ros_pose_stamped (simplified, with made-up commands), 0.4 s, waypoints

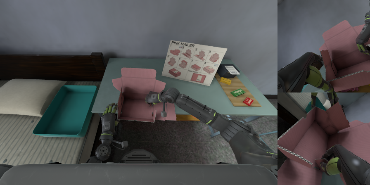R 465 -91 823, 28 -12 -95, 30 95 -4, 0, tips 17 45 121, 21 57 125, 4 56 124, -13 54 122, -28 55 109. L 371 136 862, 78 -14 -61, -63 -13 -77, 90, tips 15 5 125, 21 -98 127, 4 -102 125, -13 -101 122, -27 -98 106. Base. Head 0 53. Camera 95 -1 1434, 61 0 -79, 0 -100 0
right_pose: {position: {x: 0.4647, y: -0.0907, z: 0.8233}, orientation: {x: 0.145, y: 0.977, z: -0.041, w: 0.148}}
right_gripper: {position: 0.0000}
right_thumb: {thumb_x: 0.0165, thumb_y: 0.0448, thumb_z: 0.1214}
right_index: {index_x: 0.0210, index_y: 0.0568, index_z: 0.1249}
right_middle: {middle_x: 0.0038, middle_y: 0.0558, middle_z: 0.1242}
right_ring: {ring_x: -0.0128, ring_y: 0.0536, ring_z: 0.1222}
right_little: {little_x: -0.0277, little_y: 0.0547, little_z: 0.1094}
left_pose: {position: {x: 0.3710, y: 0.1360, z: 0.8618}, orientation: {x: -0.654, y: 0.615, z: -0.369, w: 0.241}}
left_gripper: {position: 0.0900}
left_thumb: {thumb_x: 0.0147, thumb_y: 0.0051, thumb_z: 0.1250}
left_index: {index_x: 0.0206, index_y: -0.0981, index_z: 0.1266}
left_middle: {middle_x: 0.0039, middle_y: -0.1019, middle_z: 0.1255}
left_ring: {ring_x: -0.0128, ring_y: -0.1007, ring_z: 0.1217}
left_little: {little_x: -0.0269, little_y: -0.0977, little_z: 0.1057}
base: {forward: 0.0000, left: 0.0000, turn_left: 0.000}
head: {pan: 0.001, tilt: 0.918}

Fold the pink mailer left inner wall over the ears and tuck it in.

right_pose: {position: {x: 0.4645, y: -0.0902, z: 0.8219}, orientation: {x: 0.145, y: 0.978, z: -0.042, w: 0.146}}
right_thumb: {thumb_x: 0.0165, thumb_y: 0.0721, thumb_z: 0.1062}
right_index: {index_x: 0.0191, index_y: 0.0306, index_z: 0.1106}
right_middle: {middle_x: 0.0045, middle_y: 0.0516, middle_z: 0.1228}
right_ring: {ring_x: -0.0128, ring_y: 0.0534, ring_z: 0.1231}
right_little: {little_x: -0.0278, little_y: 0.0548, little_z: 0.1094}
left_pose: {position: {x: 0.3809, y: 0.1342, z: 0.8650}, orientation: {x: -0.644, y: 0.600, z: -0.397, w: 0.261}}
left_gripper: {position: 0.0330}
left_thumb: {thumb_x: 0.0160, thumb_y: -0.0354, thumb_z: 0.1234}
left_index: {index_x: 0.0203, index_y: -0.0798, index_z: 0.1279}
left_middle: {middle_x: 0.0039, middle_y: -0.0885, middle_z: 0.1255}
left_ring: {ring_x: -0.0128, ring_y: -0.0953, ring_z: 0.1217}
left_little: {little_x: -0.0276, little_y: -0.0960, little_z: 0.1068}
